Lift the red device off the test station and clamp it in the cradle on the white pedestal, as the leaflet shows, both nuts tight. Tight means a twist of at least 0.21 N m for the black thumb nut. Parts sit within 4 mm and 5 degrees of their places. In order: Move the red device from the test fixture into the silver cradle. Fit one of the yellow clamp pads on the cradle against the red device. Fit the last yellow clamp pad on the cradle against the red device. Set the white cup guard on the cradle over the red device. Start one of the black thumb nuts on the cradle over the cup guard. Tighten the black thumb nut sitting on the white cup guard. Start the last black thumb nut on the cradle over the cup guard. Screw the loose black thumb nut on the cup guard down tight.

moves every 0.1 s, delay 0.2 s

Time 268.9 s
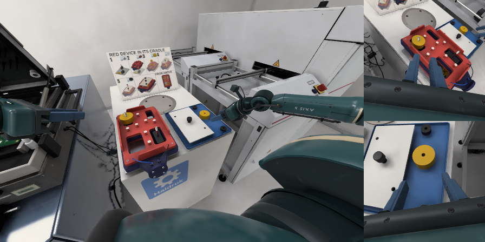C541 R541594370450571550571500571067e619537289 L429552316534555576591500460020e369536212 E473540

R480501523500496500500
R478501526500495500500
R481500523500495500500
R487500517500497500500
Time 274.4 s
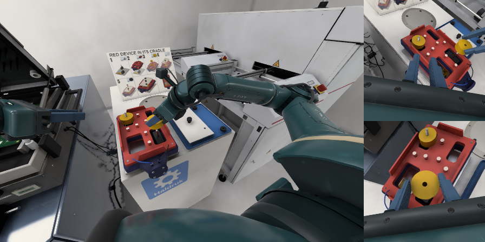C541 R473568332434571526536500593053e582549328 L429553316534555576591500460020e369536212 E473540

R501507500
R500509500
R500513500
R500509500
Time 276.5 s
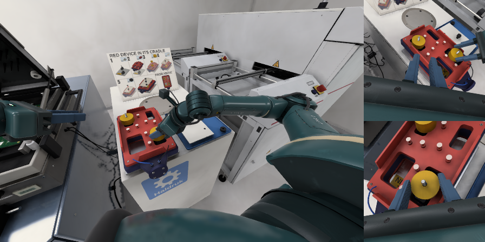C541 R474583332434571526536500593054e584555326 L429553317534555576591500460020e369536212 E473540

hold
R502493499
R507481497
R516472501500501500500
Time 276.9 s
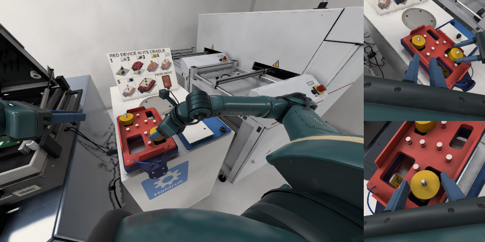C541 R474583331434571526536500593063e584555326 L429553316534555576591500460020e369536212 E473540

R525469510500504500500
R531477522500508500500
R533491532500510500500
R533505537500511500500
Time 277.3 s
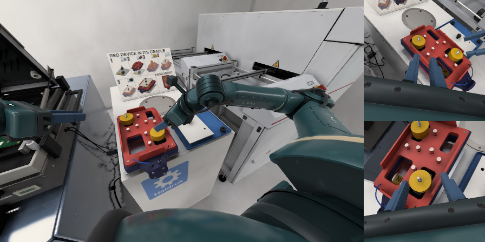C541 R483571335436571530541500591063e592549322 L429553317534555576591500459020e369536212 E473540

R533514538500512500500
R533519536500512500500
R532523535500511500500
R529525533500510500500
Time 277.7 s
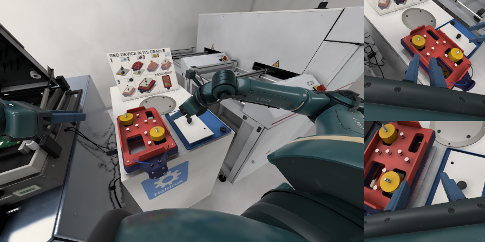C541 R495574349440570539554500584063e600548316 L429553316534555576591500459020e369536212 E473540

R527525530500510500500
R521525522500508500500
R512524512
R504518505
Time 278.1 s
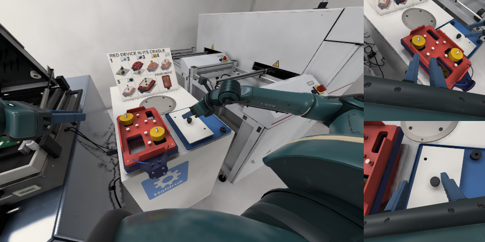C541 R508586363447570547567500574063e607548309 L429553316534555576591500460020e369536212 E473540

R501509502
R500502500
hold
hold
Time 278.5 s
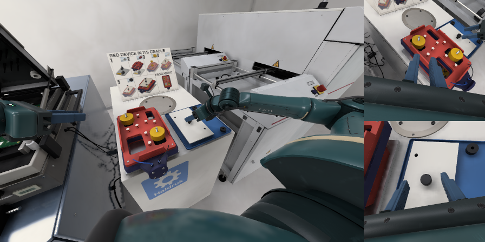C541 R509591365447570548567500574063e607549308 L429553316534555576591500460020e369536212 E473540

R500500500500501500500
hold
hold
hold
R497508504500500500479
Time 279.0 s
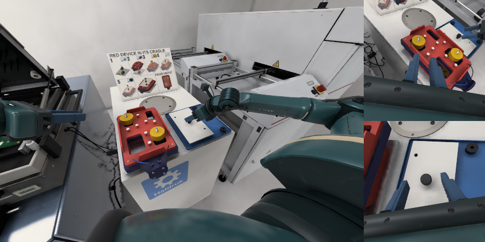C541 R510591365448570548568500573063e607549308 L429553316534555576591500460020e369536212 E473540

R494515508
R493518508
R494515506e494503507
R497509503e495501505
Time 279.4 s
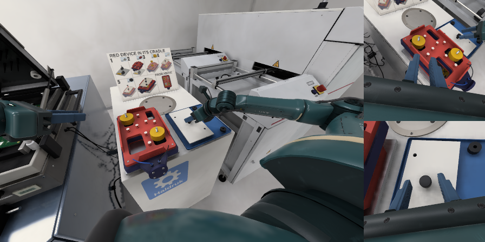C541 R508596367448571548568500573043e605551311 L429553316534555576591500460020e369536212 E473540

R499503501
hold
hold
R500500500500500500460
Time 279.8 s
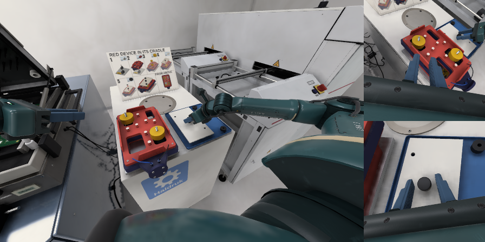C541 R507597368448571548568500573042e604551312 L429552317534555577591500460020e369536212 E473540

R500500500500500500460
R500500500500500500460
R500500500500500500467
hold
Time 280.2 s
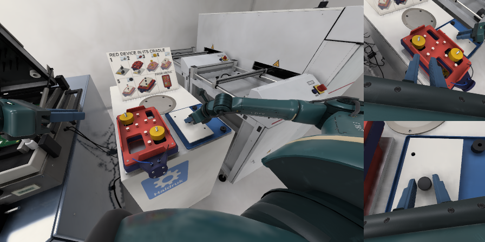C541 R507598368448570548568500573026e604551312 L429553317534555576591500460020e369536212 E473540

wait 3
R500497500
R500484500
R500468501
R500455501
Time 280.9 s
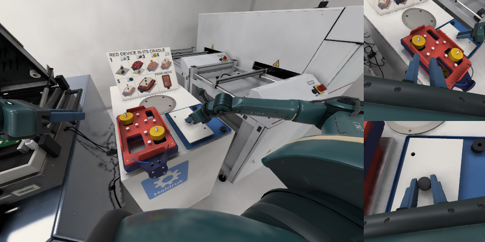C541 R507595368448571548568500573025e604550312 L429553316534555576591500460020e369536212 E473540

R498448500
R492447496
R482452492
R469465486
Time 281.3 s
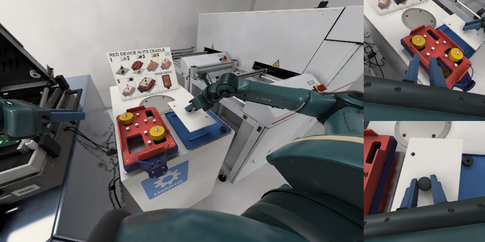C541 R506575367448571548568500573025e603546313 L429553316534555576591500460020e369536212 E473540

R459479481e467497527
R453490478e462499528
R451496477e458501527
R450499476e454501525
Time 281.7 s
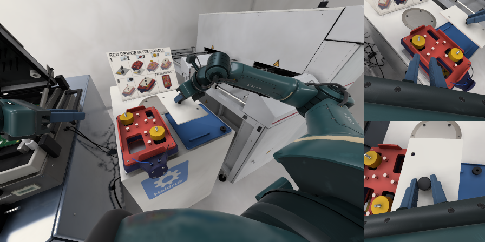C541 R490565360448571548568500573025e590546324 L429553317534555576591500460020e369536212 E473540

R450499477
R451499477
R453500477
R460500480
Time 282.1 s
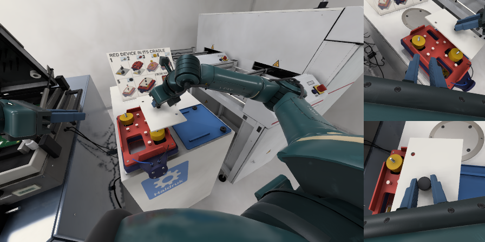C541 R471565351448571548568500573025e575546331 L429553317534555576591500460020e369536212 E473540

R470502485
R483507492
R494511497
R499509499
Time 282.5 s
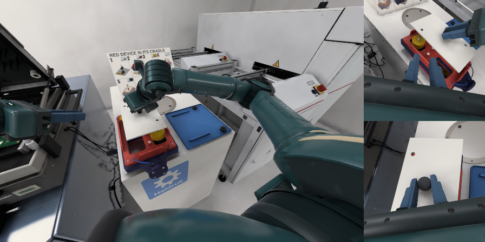C541 R456566344448571548568500573025e555547336 L429553316534555576591500460020e369536212 E473540

hold
hold
hold
hold
hold
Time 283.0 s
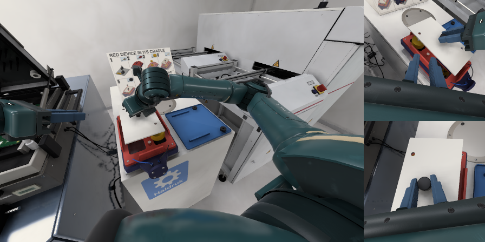C541 R455569343448571548568500573025e554549336 L429553316534555576591500460020e369536212 E473540

R501503500
R501507500
R501508500
R500506500
R500507499
R500509499
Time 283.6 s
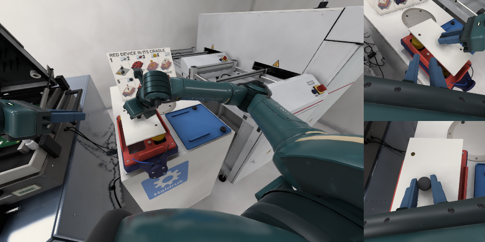C541 R456571343448571548568500573025e555550335 L429553316534555576591500460020e369536212 E473540

hold
R500502500
hold
hold
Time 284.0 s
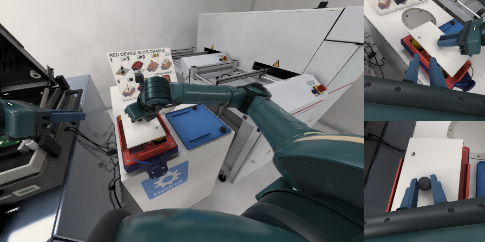C541 R456574343448571548568500573025e555551335 L429553316534555576591500460020e369536212 E473540

R500503500499500500500
R500506499
R500507499499500500500
R500505499e501501500
Re501499500
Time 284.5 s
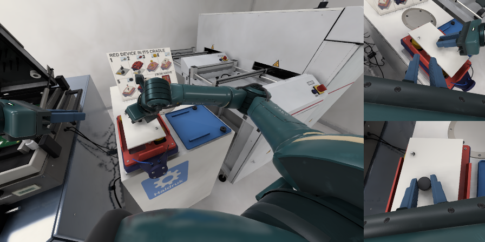C541 R455576343448571547568501573025e556553335 L429553316534555576591500460020e369536212 E473540

R500501500
hold
hold
R500501500500500500515
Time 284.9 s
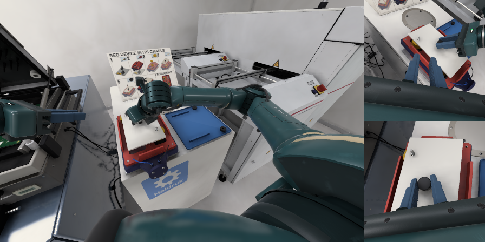C541 R455577343448571547568501573025e556553335 L429553317534555576591500460020e369536212 E473540

hold
hold
hold
R501498501499499500500
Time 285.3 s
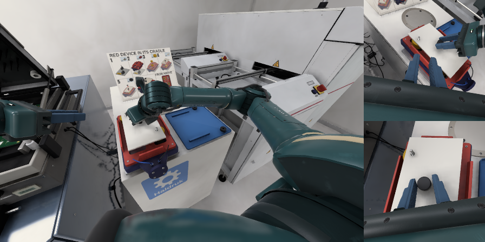C541 R455577343448571547568501573039e556553335 L429553316534555576591500460020e369536212 E473540

R506488502499497499500
R512479505499493497500
R522482514498484493500
R530492525496476489500
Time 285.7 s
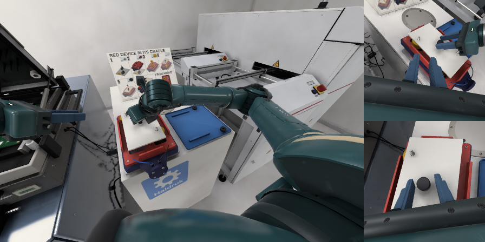C541 R457574344447572545566501575040e559550335 L429553316534555576591500460020e369536212 E473540

R535499532495471488500
R536502534496469488500
R536505534497468487500
R537508535499468487500
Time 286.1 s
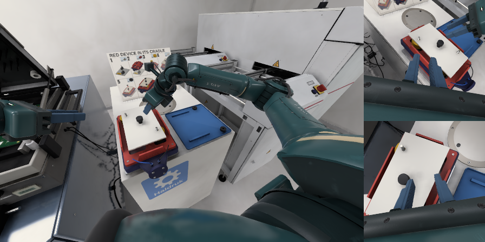C541 R470571354447582522536498593040e571546332 L429553316534555576591500460020e369536212 E473540

R537512535501469487500
R537516535503469487500
R536519535505469487500
R536521535506470487500
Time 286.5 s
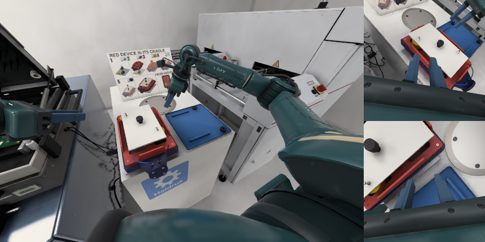C541 R485575369459591500491496599040e570545333 L429553316534555576591500460020e369536212 E473540

R536522536507470487500
R536522536507470488500
R536522537507470488500
R535522537507471488500
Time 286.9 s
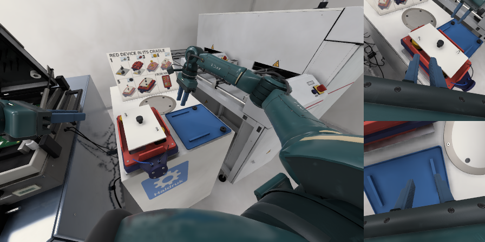C541 R500583384477597494448494585040e563544335 L429553316534555576591500460020e369536212 E473540

R531521533507474489500
R526521528506478490500
R518522519505485493500
R509522511503492496500
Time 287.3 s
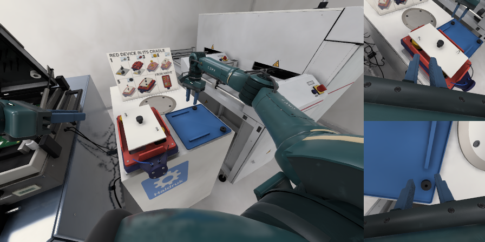C541 R514592399495600497419497558040e554544336 L429553316534555576591500460020e369536212 E473540

R503515505
hold
R500500500
hold
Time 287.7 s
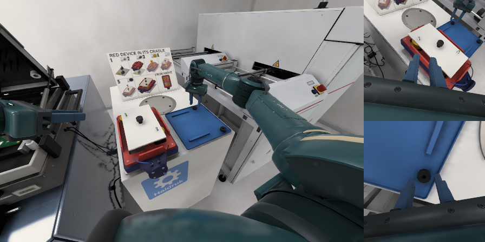C541 R518600403500600500413500549040e552546336 L429553316534555576591500460020e369536212 E473540

hold
hold
R499504499500495500500
R499507498500491500500
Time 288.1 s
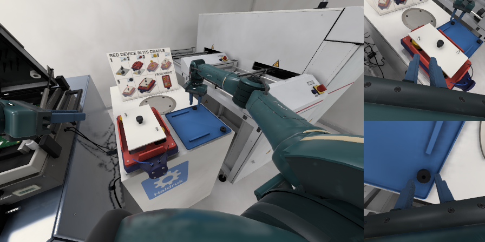C541 R518600403500600500413500550040e552546336 L429553316534555576591500460020e369536212 E473540

R500511499500491500500
R500512499500495500500
R499508500500498500500
R500503500
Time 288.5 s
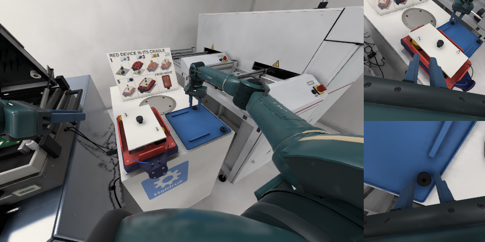C541 R518604402500600500408500540040e553548336 L429553316534555576591500460020e369536212 E473540

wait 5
R501501500
hold
hold
R501501500500500500460
hold
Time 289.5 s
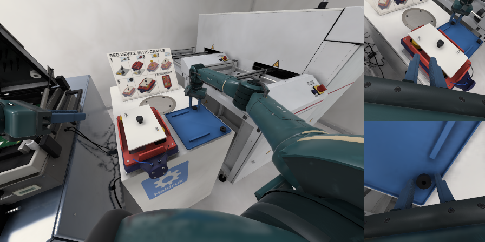C541 R518604402500600500408500540040e553548336 L429553317534555576591500460020e369536212 E473540

hold
hold
hold
hold
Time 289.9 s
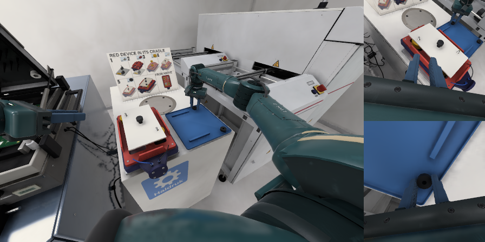C541 R518604402500600500408500540028e553549336 L429553317534555576591500460020e369536212 E473540

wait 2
R500493499
R499479498500499500500
R495465493500495500500
R489459483500489500500
R483463472500483500500
R478471464499479500500
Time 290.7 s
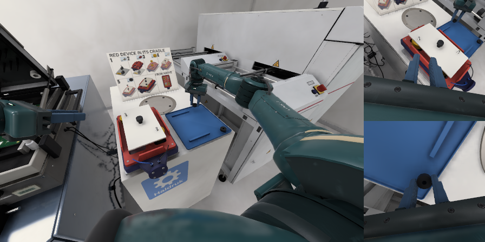C541 R517594400500600501406500535028e557544336 L429553316534555576591500460020e369536212 E473540

R475477459499476500500
R474479458499475500500
R474480457499475500500
R474480457499475500500
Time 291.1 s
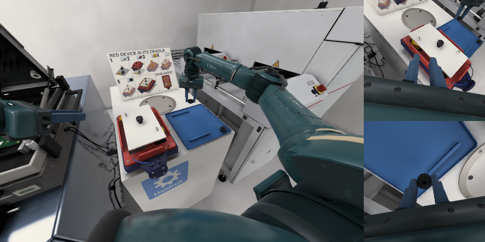C541 R507582385500600501400500504028e563540335 L429553316534555576591500459020e369536212 E473540

R473480457499474501500
R473480457499473501500e495486500
R473483456499471500500e492482500
R473486455499468500500
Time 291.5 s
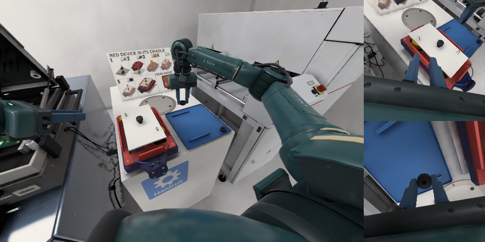C541 R497574367500600501405500468028e562537335 L429553316534555576591500460020e369536212 E473540

R473490456499465500500
R473494457499462500500
R475497460499462500500
R478499464499465500500
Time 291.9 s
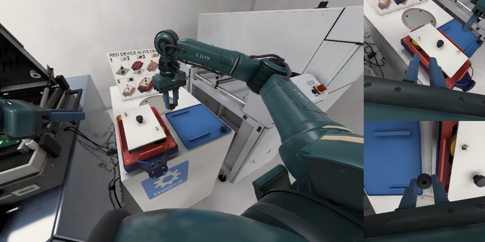C541 R486568348500600501431500427028e556533335 L429553317534555576591500460020e369536212 E473540

R482501470500471500500
R487502478500478500500
R492506486499486500500
R496511494499493501500
